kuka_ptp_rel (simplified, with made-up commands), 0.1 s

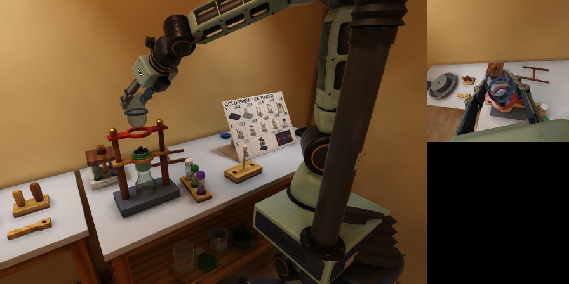R joints -41 -2 8 114 130 -33 67, 469 336 1107, 74 22 -64, 28 -96 0, 58. Torso joints 245. Base. Camera -260 537 1278, 76 -51 -40, -56 -83 -1

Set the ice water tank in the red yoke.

PTP_REL {A1 -0.05, A2 -0.12, A3 0.04, A4 0.17, A5 0.09, A6 0.15, A7 -0.26}
GRIP(51.4)
